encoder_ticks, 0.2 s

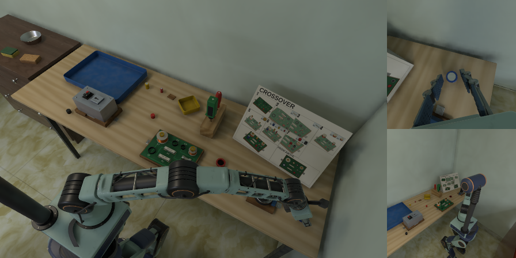R joints 64 65 2 45 -1 42 -3, 406 -724 45, 23 -42 -88, -86 -51 2, 52. Torso joints 282. Base. Camera -67 -461 1010, 54 27 -80, 46 -89 1
2771,2788,2071,2558,2031,2521,2013,52,282,0,0,2048

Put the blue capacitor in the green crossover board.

2771,2788,2070,2562,2031,2515,2013,52,282,0,0,2048
